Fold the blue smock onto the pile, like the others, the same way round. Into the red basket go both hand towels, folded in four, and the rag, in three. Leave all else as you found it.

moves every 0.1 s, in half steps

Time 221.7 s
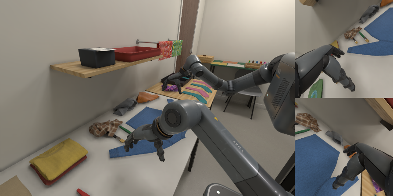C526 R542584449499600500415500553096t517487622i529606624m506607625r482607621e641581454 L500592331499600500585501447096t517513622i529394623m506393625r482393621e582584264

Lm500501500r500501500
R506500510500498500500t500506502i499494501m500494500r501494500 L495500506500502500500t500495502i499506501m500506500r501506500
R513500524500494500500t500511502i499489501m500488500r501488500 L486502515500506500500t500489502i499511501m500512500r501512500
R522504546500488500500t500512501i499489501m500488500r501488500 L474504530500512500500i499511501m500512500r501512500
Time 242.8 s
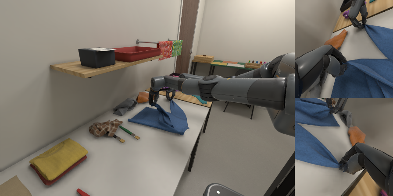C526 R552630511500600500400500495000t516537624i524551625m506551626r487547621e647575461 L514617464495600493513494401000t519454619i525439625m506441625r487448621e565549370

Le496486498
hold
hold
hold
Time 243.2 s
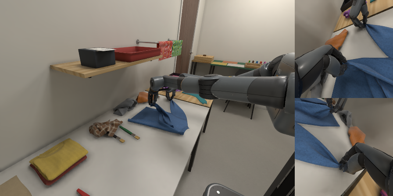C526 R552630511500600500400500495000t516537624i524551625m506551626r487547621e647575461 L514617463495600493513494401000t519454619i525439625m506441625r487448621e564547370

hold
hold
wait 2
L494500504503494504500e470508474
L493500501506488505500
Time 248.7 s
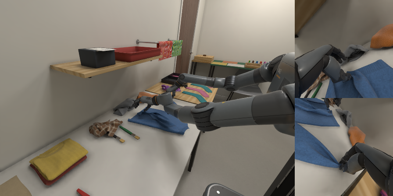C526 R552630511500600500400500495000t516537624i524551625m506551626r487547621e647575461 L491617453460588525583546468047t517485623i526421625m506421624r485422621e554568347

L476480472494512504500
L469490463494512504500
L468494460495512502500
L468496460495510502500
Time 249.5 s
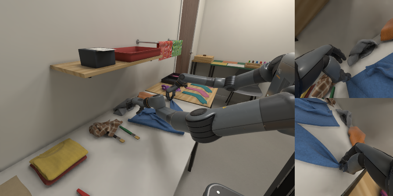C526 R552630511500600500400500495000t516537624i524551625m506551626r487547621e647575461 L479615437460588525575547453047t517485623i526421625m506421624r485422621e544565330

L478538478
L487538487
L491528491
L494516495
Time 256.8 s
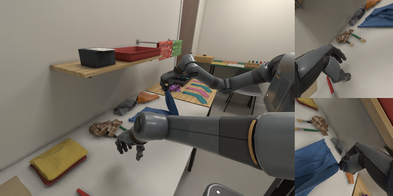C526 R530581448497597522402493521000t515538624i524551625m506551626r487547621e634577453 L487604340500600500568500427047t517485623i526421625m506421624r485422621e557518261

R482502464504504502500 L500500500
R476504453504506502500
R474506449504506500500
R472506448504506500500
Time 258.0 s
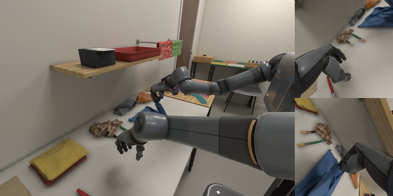C526 R513588418497595531407486533000t515538624i524551625m506551626r487547621e615574437 L487604340500600500568500427047t517485623i526421625m506421624r485422621e557518261

R476528459502506505500e476478490
R477530462502506505500e475478488
R477534462501506503500e478488476
R478536463501506503500e481498466
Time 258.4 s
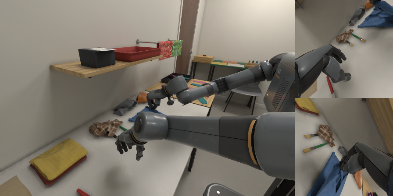C526 R508595410497594533409484538000t515538624i524551625m506551626r487547621e610570433 L487604340500600500568500427047t517485623i526421625m506421624r485422621e557518261

R479538465501506503500
R482542469501504503500
R483544471498504504500
R486544475498504504500
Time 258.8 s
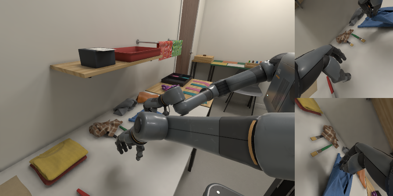C526 R504604403496594533411482541000t515538624i524551625m506551626r487547621e607570425 L487604340500600500568500427047t517485623i526421625m506421624r485422621e557518261

R489536481499504502500
R493528488
R495514493
hold
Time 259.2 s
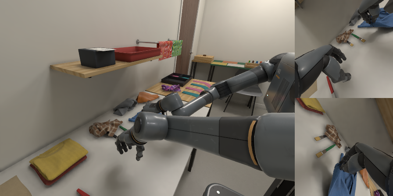C526 R502610401496594533411482542000t515538624i524551625m506551626r487547621e606571420 L487604340500600500568500427047t517485623i526421625m506421624r485422621e557518261

hold
hold
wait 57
R497496510499500502500
R496492522499500506500
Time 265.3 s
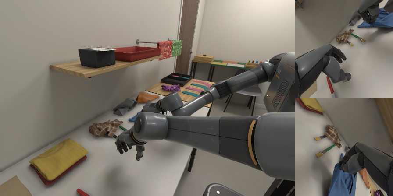C526 R502609402496594532411481542000t515538624i524551625m506551626r487547621e606571421 L487604340500600500568500427047t517485623i526421625m506421624r485422621e557518261

R491490536497500510500
R489490546496498512500
R488494552496498513500
R490496551496498513500
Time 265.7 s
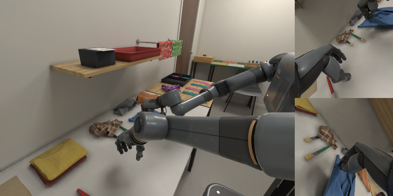C526 R499607411487595530413475542000t515538624i524551625m506551626r487547621e609572427 L487604340500600500568500427047t517485623i526421625m506421624r485422621e557518261

R490498551496498513500
R490502551495498515500e520502537
R492508552496500513500
R493512550496500513500
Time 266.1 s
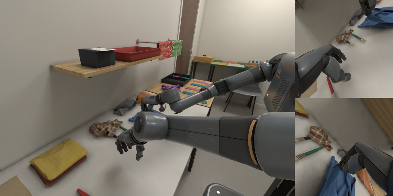C526 R497608422477594527415468542000t515538624i524551625m506551626r487547621e613573435 L487604340500600500568500427047t517485623i526421625m506421624r485422621e557518261

R496518549496500513500
R496522549496500513500
R497524547496500513500
R499526547496500513500
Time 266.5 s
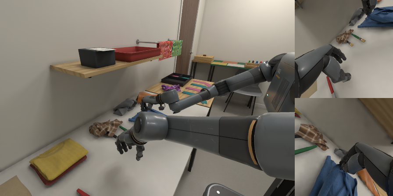C526 R495612432468592524419461543000t515538624i524551625m506551626r487547621e617575439 L487604340500600500568500427047t517485623i526421625m506421624r485422621e557518261

R503528544498502513500
R505532545500504509500
R506534538501504507500
R507534535501506507500
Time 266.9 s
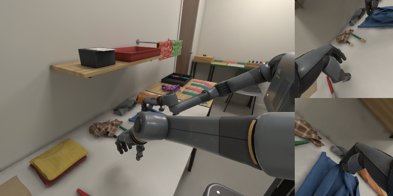C526 R496618441462590524422456545000t515538624i524551625m506551626r487547621e621578440 L487604340500600500568500427047t517485623i526421625m506421624r485422621e557518261

R506530528501504507500
R505522518500502504500
R505512509
hold
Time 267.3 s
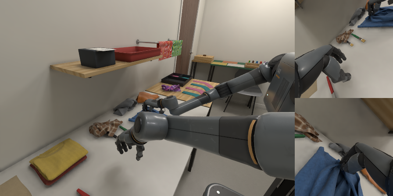C526 R497623446460588525425453547000t515538624i524551625m506551626r487547621e623579440 L487604340500600500568500427047t517485623i526421625m506421624r485422621e557518261

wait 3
Rt508542476i498477487r500501500
Rt505530485i499487493m500493494r499507501
R499498502t502502497i501508499m500513500r499515501
Rt502482500i502522500m500520499r498524502
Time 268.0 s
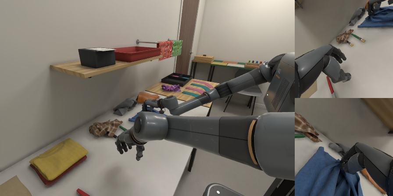C526 R497623446460588525425453547000t515540623i524554625m506555626r487554621e623579440 L487604340500600500568500427047t517485623i526421625m506421624r485422621e557518261

Rt502476501i502520500m500517499r498518500
Rt501477501i502519500m500515498r499509499
Rt500490500i501508500m500508499r499507499
Rt500498500i500503500m500504500
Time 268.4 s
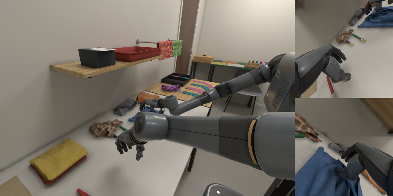C526 R497623446460588525425453547043t517517624i526577624m506575624r485572621e623579440 L487604340500600500568500427047t517485623i526421625m506421624r485422621e557518261

Ri500499500
hold
hold
R501498498
R500496500
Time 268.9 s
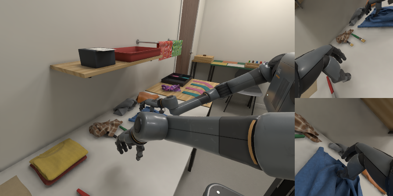C526 R497623446460588525425453547042t517517624i526576624m506576625r485576621e623579440 L487604340500600500568500427047t517485623i526421625m506421624r485422621e557518261

hold
R500496500
R500496500
R502496501e499494506
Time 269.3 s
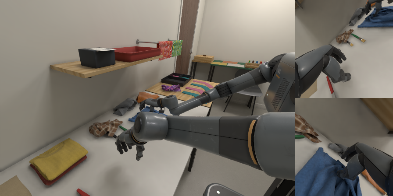C526 R497622446460588525425453547042t517517624i526576624m506576625r485576621e623579440 L487604340500600500568500427047t517485623i526421625m506421624r485422621e557518261

Re499494506
R500498500
hold
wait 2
R502486501
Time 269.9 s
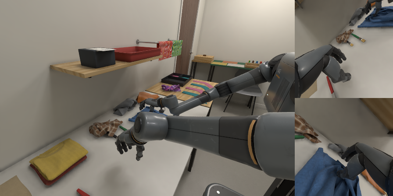C526 R497622446460588525425453547042t517517624i526576624m506576625r485576621e622578441 L487604340500600500568500427047t517485623i526421625m506421624r485422621e557518261

R503472504
R504460506501498498500
R505456507502494496500
R507464512501488494500
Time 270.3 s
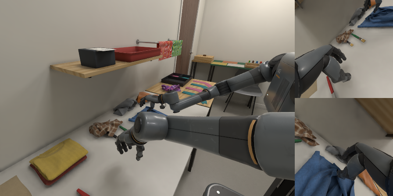C526 R497614447461589524423454545042t517517624i526576624m506576625r485576621e624577445 L487604340500600500568500427047t517485623i526421625m506421624r485422621e557518261

R511478514501480489500
R513486515502474487500
R514490516503474486500
R516492517503474486500
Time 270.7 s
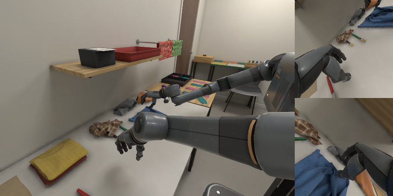C526 R500611450465592519413460530042t517517624i526576624m506576625r485576621e627572452 L487604340500600500568500427047t517485623i526421625m506421624r485422621e557518261

R519492516500474487500e516460544
R522492518500474487500
R525492521503476486500
R529494523503476486500
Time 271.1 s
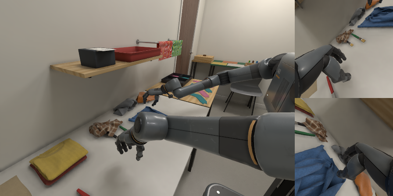C526 R505609454471595515406469512042t517517624i526576624m506576625r485576621e631564461 L487604340500600500568500427047t517485623i526421625m506421624r485422621e557518261

R531494524501474485500
R532494525500474487500
R534496526500476487500
R538500528501476485500
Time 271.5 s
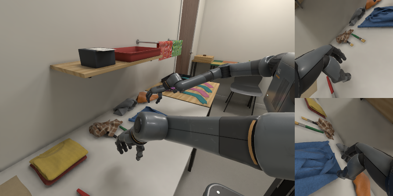C526 R512608459478597511402479494042t517517624i526576624m506576625r485576621e635553468 L487604340500600500568500427047t517485623i526421625m506421624r485422621e557518261

R538498528503474486500
R531498522502478487500
R523498516500486491500
R513500509
